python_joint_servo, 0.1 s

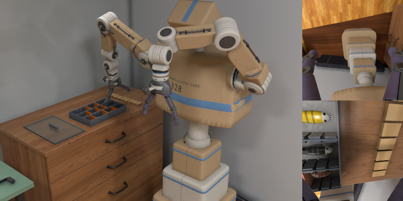R joints -12 126 -94 117 6 9 -91, -57 -603 41, -19 0 -98, -98 1 19, 126, tips 0 -101 126, 0 102 129. L joints 143 -5 -125 77 -63 58 -100, 401 81 294, 0 0 -100, 0 -100 0, 126, tips 0 75 146, 0 -74 147. Torso joints 462. Base. Camera 1354 836 856, -71 -59 -38, -64 77 0
right.servo_j([-0.208, 2.202, -1.647, 2.045, 0.110, 0.162, -1.592])
right.gripper.move(0.126)
right.move_thumb(0.000, -0.101, 0.126)
right.move_index(0.000, 0.102, 0.129)
left.servo_j([2.490, -0.095, -2.189, 1.339, -1.107, 1.016, -1.751])
left.gripper.move(0.126)
left.move_thumb(0.000, 0.075, 0.146)
left.move_index(0.000, -0.074, 0.147)
torso.move(0.462)
base.move(0.000, 0.000, 0.000)

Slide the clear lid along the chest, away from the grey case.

right.servo_j([-0.212, 2.168, -1.623, 2.030, 0.093, 0.138, -1.581])
right.move_index(0.000, 0.103, 0.129)
